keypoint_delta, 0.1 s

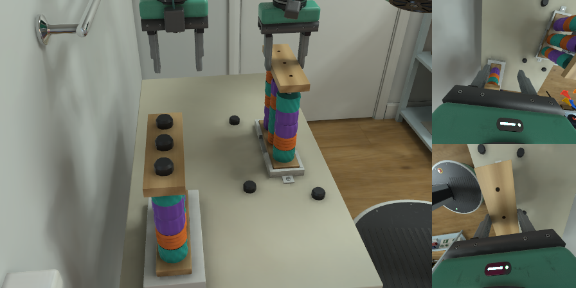R 135 395 814, 0 100 0, -100 0 -8, 58. L -74 345 713, 0 100 -1, 100 0 9, 64. Base. Camera 616, -1 59 80, 100 2 0

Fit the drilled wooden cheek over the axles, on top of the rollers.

R500509500490500499510500501 L500500500 B500500500
